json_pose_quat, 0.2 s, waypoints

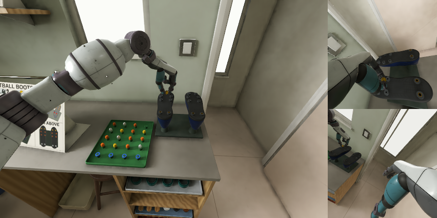R 469 -433 469, 0 0 -100, 100 0 0, 119, tips 21 -14 152, 30 130 154, 6 130 155. L 817 22 212, 0 -1 -100, -48 88 -1, 1, tips 22 -42 153, 25 -72 155, 9 -56 79. Base. Head 3 36. Camera 244 5 514, 81 4 -59, 5 -100 0
{"right": {"position": [0.469, -0.433, 0.469], "rotation": [0.002, 0.707, 0.707, -0.001], "gripper": 0.119, "thumb": [0.021, -0.014, 0.152], "index": [0.030, 0.130, 0.154], "middle": [0.006, 0.130, 0.155]}, "left": {"position": [0.817, 0.022, 0.212], "rotation": [0.003, 0.246, -0.969, 0.004], "gripper": 0.001, "thumb": [0.022, -0.042, 0.153], "index": [0.025, -0.072, 0.155], "middle": [0.009, -0.056, 0.079]}, "base": [0.000, 0.000, 0.000], "head": [0.053, 0.628]}

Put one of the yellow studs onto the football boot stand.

{"right": {"rotation": [0.002, 0.707, 0.707, 0.000]}, "left": {"position": [0.843, -0.030, 0.211], "rotation": [-0.002, 0.247, -0.969, 0.006], "gripper": 0.000, "thumb": [0.024, -0.057, 0.148], "index": [0.027, -0.057, 0.149], "middle": [0.009, -0.055, 0.079]}}
